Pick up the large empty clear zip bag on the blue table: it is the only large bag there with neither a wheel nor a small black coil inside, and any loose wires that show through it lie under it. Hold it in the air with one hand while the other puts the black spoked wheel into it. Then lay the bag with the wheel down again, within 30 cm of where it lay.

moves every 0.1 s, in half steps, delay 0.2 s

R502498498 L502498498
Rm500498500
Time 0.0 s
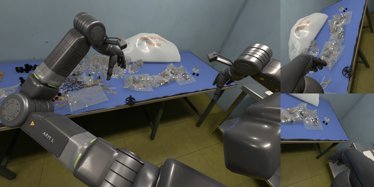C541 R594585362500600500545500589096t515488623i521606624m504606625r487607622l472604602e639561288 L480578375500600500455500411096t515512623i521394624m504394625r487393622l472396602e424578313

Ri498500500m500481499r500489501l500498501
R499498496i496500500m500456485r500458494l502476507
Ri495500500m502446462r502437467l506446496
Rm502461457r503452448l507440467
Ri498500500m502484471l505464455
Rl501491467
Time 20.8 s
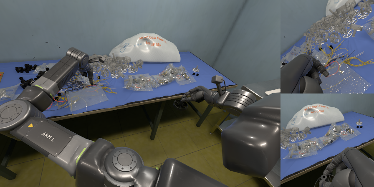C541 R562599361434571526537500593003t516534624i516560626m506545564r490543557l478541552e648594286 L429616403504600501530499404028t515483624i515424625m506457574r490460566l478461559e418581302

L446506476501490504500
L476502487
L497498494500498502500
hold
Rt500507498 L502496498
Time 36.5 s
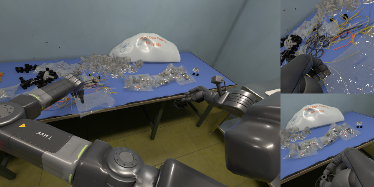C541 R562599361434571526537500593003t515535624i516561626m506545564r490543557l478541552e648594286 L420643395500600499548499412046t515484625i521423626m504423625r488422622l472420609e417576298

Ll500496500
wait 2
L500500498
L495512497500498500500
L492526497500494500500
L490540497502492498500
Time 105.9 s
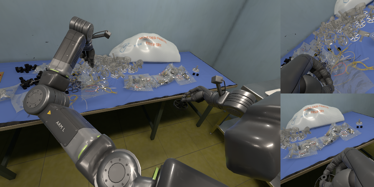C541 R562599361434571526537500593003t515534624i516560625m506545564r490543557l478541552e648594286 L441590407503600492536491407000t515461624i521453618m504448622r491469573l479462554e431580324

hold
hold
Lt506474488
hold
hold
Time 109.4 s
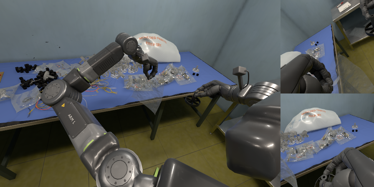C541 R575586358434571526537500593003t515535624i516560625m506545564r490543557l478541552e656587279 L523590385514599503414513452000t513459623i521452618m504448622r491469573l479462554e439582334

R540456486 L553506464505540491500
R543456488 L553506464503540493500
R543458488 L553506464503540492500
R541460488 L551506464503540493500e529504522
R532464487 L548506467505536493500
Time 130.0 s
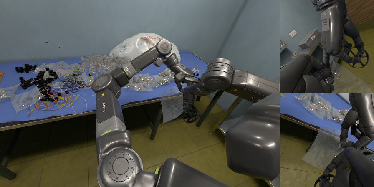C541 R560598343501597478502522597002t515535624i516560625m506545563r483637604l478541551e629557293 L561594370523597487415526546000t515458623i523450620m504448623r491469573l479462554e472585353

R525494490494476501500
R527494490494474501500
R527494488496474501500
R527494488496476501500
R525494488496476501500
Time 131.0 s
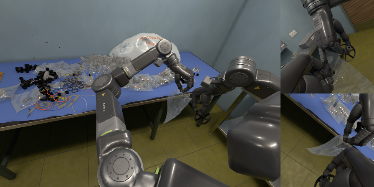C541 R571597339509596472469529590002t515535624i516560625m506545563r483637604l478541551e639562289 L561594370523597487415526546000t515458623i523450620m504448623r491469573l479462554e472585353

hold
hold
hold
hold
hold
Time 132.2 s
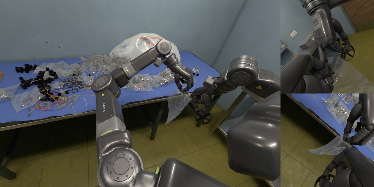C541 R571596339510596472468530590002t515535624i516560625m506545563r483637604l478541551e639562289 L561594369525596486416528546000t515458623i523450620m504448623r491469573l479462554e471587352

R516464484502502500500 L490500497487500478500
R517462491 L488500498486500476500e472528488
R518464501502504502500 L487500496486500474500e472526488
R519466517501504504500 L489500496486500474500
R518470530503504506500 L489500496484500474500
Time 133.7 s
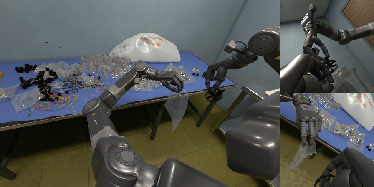C541 R583574358498597477475522594002t515535624i516560625m506545563r483637604l478541551e634555289 L554594368574554460452584525000t514457623i521448620m504447623r491469573l479462554e461615342

hold
hold
R502498498502500500500
hold
hold
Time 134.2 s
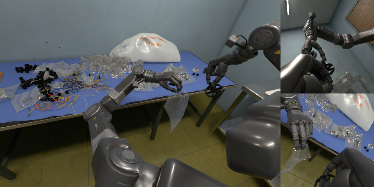C541 R583573360496597478476521595002t515535624i516560625m506545563r483637604l478541551e633555290 L554594368576550459456587523000t514457623i520448620m504447623r491469573l479462554e462618342

R501498496
hold
hold
hold
hold
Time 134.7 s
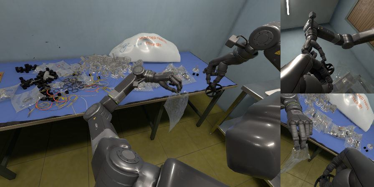C541 R583573360497597478476521595002t515535624i516560625m506545563r483637604l478541551e633555290 L554594368576550459456587523000t514457623i520448620m504447623r491469573l479462554e462618342

hold
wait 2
R496498486500496498500
R490498475497492494500
R481498456494486489500
R474500443494482485500
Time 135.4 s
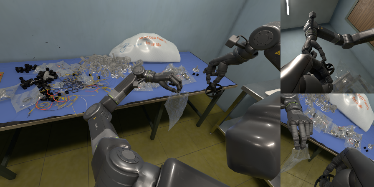C541 R583574359498597478474521594002t515535624i516560625m506545563r483637604l478541551e633555289 L554594368576550459456587523000t514457623i520448620m504447623r491469573l479462554e462618342

R468500434494478485500
R468500434492478485500
R468504436492478485500
R468508444492480485500
R466514461495486491500
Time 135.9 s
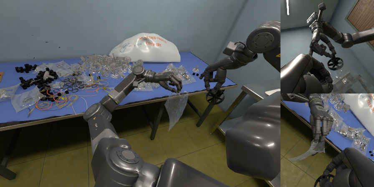C541 R577574345514595473463530588002t515535624i516560625m506545563r483637604l478541551e633552288 L554594368576550459456587523000t514457623i520448620m504447623r491469573l479462554e462618342

R467520479497492494500
R467528493
R468530501
R472530502
R478526503
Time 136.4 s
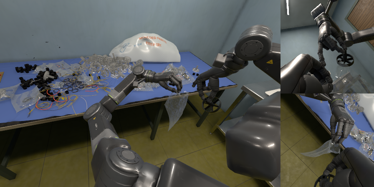C541 R568580339522593472458535583002t515535624i516560625m506545563r483637604l478541551e629553291 L554594368576550459456587523000t514457623i520448620m504447623r491469573l479462554e462618342

R486524504
R495522505
R499522504
R499520504
R499520504
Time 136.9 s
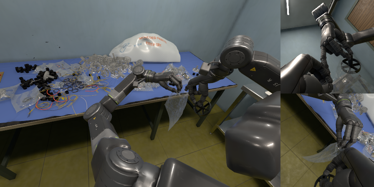C541 R565586340522593472458535583002t515535624i516560625m506545563r483637604l478541551e628556293 L554594368576550459456587523000t514457623i520448620m504447623r491469573l479462554e462618342

R497520505
R497522505
R499520504
R500516502
R500510500
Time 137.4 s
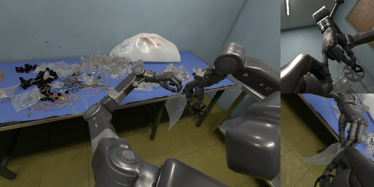C541 R564592342522593472458535583002t515535624i516560625m506545563r483637604l478541551e628559294 L554594368576550459456587523000t514457623i520448620m504447623r491469573l479462554e462618342

hold
hold
hold
hold
hold
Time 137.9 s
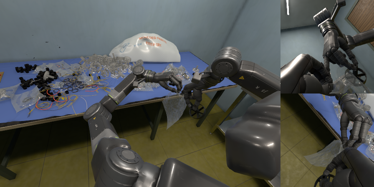C541 R564594342522593472458535583002t515535624i516560625m506545563r483637604l478541551e628560294 L554594368576550459456587523000t514457623i520448620m504447623r491469573l479462554e462618342

hold
hold
hold
hold
hold
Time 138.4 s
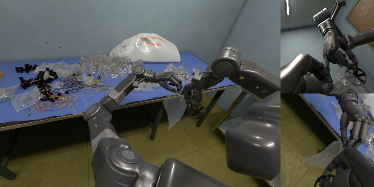C541 R564594342522593472458535583002t515535624i516560625m506545563r483637604l478541551e628560294 L554594368576550459456587523000t514457623i520448620m504447623r491469573l479462554e462618342

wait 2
R501502496
R501506494
R503510490
R504512485
R506512483
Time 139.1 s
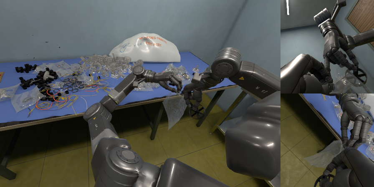C541 R564595342522593472458535583002t515535624i516560625m506545563r483637604l478541551e628560294 L554594368576550459456587523000t514457623i520448620m504447623r491469573l479462554e462618342

R507512481
R511510478
R511508476
R511504480
R508502485
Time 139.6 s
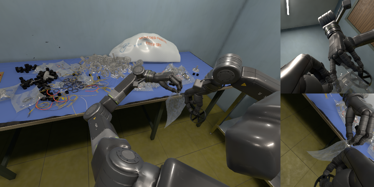C541 R565598338522593472457535584002t515535624i516560625m506545563r483637604l478541551e633562293 L554594368576550459456587523000t514457623i520448620m504447623r491469573l479462554e462618342

hold
R501500494
hold
hold
hold
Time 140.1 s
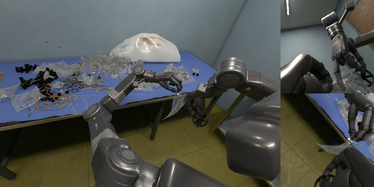C541 R566599336522593472457535583002t515535624i516560625m506545563r483637604l478541551e634562292 L554594368576550459456587523000t514457623i520448620m504447623r491469573l479462554e462618342

hold
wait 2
R505498493
R511498490
R516498484
R519498479 Li500510495
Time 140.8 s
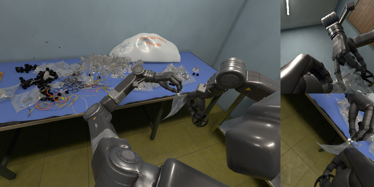C541 R567599335522593472458535584002t515535624i516560625m506545563r483638603l478541551e635563292 L554594368576550459456587523000t514457623i520448620m504447623r491469573l479462554e462618342

R521498477498502500500
R521500477
R517500481
R516500484
Li498510495
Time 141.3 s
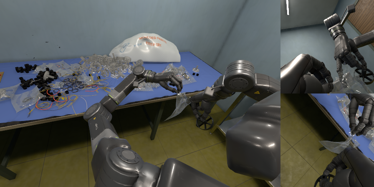C541 R571599331522593471458535583002t515535624i516560625m506545563r484640601l478541551e640563289 L554594367576550459456587523000t516456623i522447620m504447623r491469573l479462554e462618342

L498496498
hold
Li499510495
Li500510495
hold
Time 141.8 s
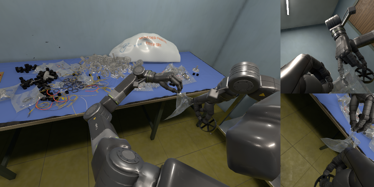C541 R573599330522593471458535583002t515535624i516560625m506545563r484641600l478541551e641563288 L554594367576550459456587523000t517455622i521446621m504447623r491469573l479462554e462618342

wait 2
Li498509496
Rr500493507
Rr501491508
Rr501491508
Rr500491507
Rr499491507
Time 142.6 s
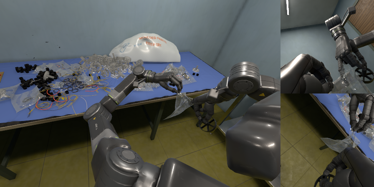C541 R573599330522593471458535583002t515535624i516560625m506545563r486637604l478541551e641563288 L554595367576550459456587523000t517455622i521446621m504447623r491469573l479462554e462618341

hold
Rr499492506
hold
hold
hold
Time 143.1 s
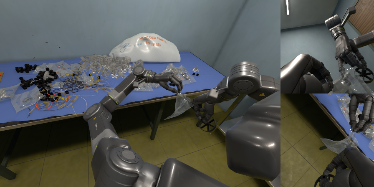C541 R573599330522593472457535583002t515535624i516560625m506545563r486633607l478541551e641563288 L554595367576550459456587523000t517455622i521446621m504447623r491469573l479462554e462618342

hold
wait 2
R500498500
R495496505
R488494514
R483492519
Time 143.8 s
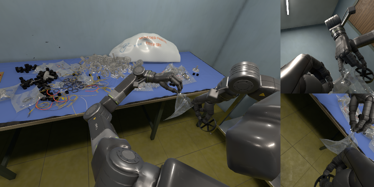C541 R572599331522593472457535583002t515535624i516560625m506545563r486632608l478541551e640563289 L554595367576550459456587523000t517455622i521446621m504447623r491469573l479462554e462618341

R481490521
R483486521
R488480514
R493474507e484480502
R494472501
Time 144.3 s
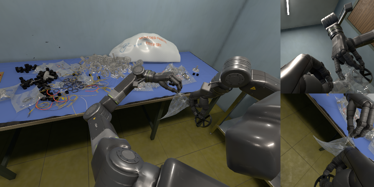C541 R568597336522593471458536583002t515535624i516560625m506545563r485627612l478541551e634561292 L554594368576550459456587523000t517455622i521446621m504447623r491469573l479462554e462618342

R494470501502500500500
R494470501
R496472501
R496478501
R498482500
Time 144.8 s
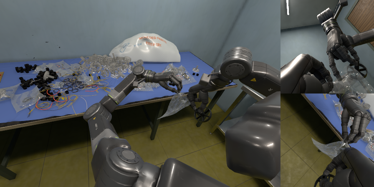C541 R567590337522593471458535584002t515535624i516560625m506545563r485627612l478541551e631557292 L554594367576550459456587523000t517455622i521446621m504447623r491469573l479462554e462618342

hold
hold
hold
hold
hold
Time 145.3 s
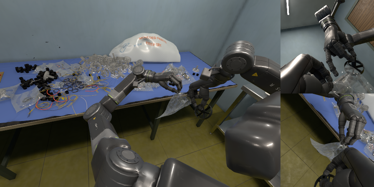C541 R566588338522593472458535584002t515535624i516560625m506545563r485627612l478541551e630556292 L554594368576550459456587523000t517455622i521446621m504447623r491469573l479462554e462618342

hold
hold
hold
hold
R504492497
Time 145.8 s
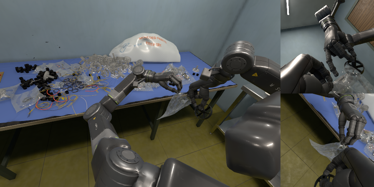C541 R566588338522593471458535584002t515535624i516560625m506545563r485627612l478541551e630556292 L554594368576550459456587523000t517455622i521446621m504447623r491469573l479462554e462618342

R508484499
R516472500
R520464501
R526462512502502502500
R528464524503504506500
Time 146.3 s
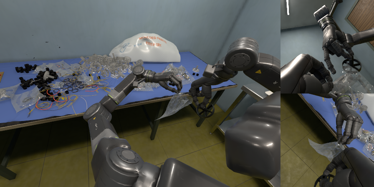C541 R569583338522593471458535584002t515535624i516560625m506545563r485627612l478541551e631554291 L554594368576550459456587523000t517455622i521446621m504447623r491469573l479462554e462618342

R532468542505508507500
R532470552507510509500
R530472556509512509500
R530474554510510511500
R524480541507508507500
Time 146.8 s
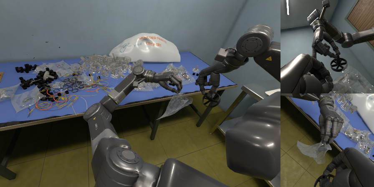C541 R575576349514596474462529588002t515535624i516560625m506545563r485627612l478541551e630553290 L554594368576550459456587523000t517455622i521446621m504447623r491469573l479462554e462618342

R516488526505506505500
R508494511
hold
R502498498
hold
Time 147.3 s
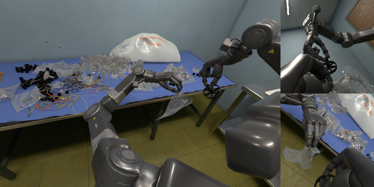C541 R578574356509597477465525590002t515535624i516560625m506545563r485627612l478541551e629553291 L554594367576550459456587523000t517455622i521446621m504447623r491469573l479462554e462618342

hold
L498496498500496502500
L492494501501492506500e489500494
L480490505502482512500e470490488
L473486508503474518500
L465482511503466522500
L460480514504462526500
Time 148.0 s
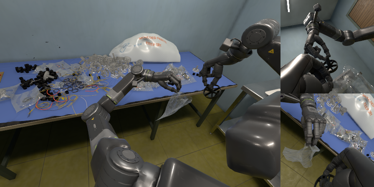C541 R578574356509597477465524590002t515535624i516560625m506545563r485627612l478541551e629553291 L551594369576554465450584520000t517455622i521445621m504447623r491469573l479462554e456616339

L458480514504460528500
L460480514504458528500
L460480514504458528500
L460480516504458528500
L460480516504458528500
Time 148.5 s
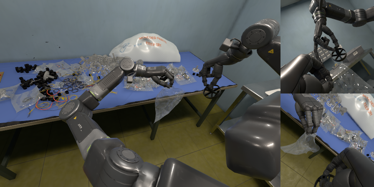C541 R578574356509597477465525590002t515535624i516560625m506545563r485627612l478541551e629553291 L541590374570571491429570501000t517455622i521445621m504447623r491469573l479462554e439602331

L460482518502458526500
L458484518500458524500
L458486518497458521500
L455490521492456515500
L453492523488454512500
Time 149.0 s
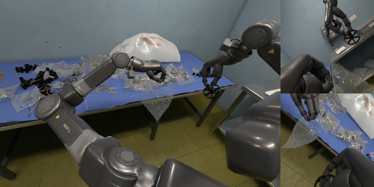C541 R578574356509597477465525590002t515535624i516560625m506545563r485627612l478541551e629553291 L530587379551585513419553475000t518454622i521445621m504448623r491469573l479462554e431590324

L451496523485452508500
L451496523485452506500
L451496523485452506500
L451494525485452506500i500510495
R503498495500502502500 L451494525484452504500
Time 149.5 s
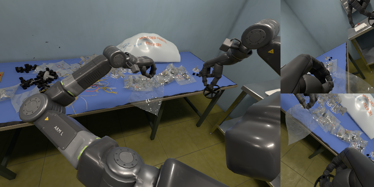C541 R578574356509597477465525590002t515535624i516560625m506545563r485627612l478541551e629553291 L518587386537590520432542440000t518454622i521444621m504448623r491469573l479462554e427586319

R505498493 L451496523484454504500
R509498491503506506500 L451496523485454506500i499510496
R510500488503508508500 L451496525485452506500
R516500486504510512500 L451498525485452506500i499510496
R518502483504512514500 L451498525484452504500
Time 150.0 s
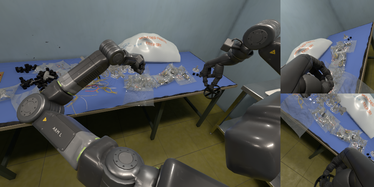C541 R579574355506597478466523591002t515535624i516560625m506545563r485627612l478541551e633554290 L504586392525595520461529413000t519453621i522443621m504449622r491469573l479462554e428586321

R521502479504514516500 L453498525486454502500
R525502476505518518500 L453500525488452498500
R527502474507518519500 L451504523489452496500
R528504474507520519500 L451506521493452491500
R527504474507520519500 L453506521495452491500e498496498
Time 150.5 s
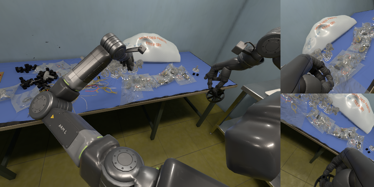C541 R584575351491598481475516596002t515535624i516560625m506545563r485627612l478541551e644558284 L492587399518597517499517402000t520453621i522443621m504449622r491469573l479462554e432588325

R527504474505520520500 L453506521494452489500i498510496
R527504474505518520500 L453504523494452489500
R527506474505518520500 L453508523494452489500
R527504474507520519500 L453508523494452489500
R526504472505520520500 L453506521494452489500
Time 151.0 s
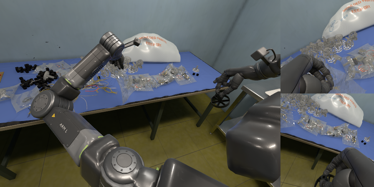C541 R590576345471595490491507599002t515535624i516560625m506545563r485627612l478541551e656565275 L478589406520596520544509411000t519453621i521443622m504449622r491469573l479462554e432588326

R528504472505520520500 L454506519496452488500
R527506474505518520500 L460508516496452488500
R527506474507518519500 L469510513499452490500
R525506474507518519500 L475512510499452490500
R523504476507516517500 L485512506501452490500
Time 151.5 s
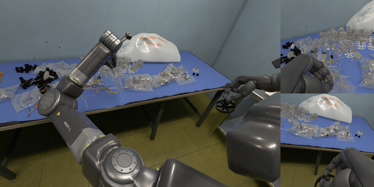C541 R596578340455589501507502600002t515535624i516560625m506545563r485627612l478541551e665571264 L468592411521595525576500435000t519453621i521443622m504449622r491469573l479462554e436589330

R519502479504514516500 L486514504500452488500
R516502484504512512500 L492512501503456490500
R514502486501510510500 L492510501503462492500
R508500489501506506500 L496506499501474494500
R507500493501504504500 L496504499499482496500
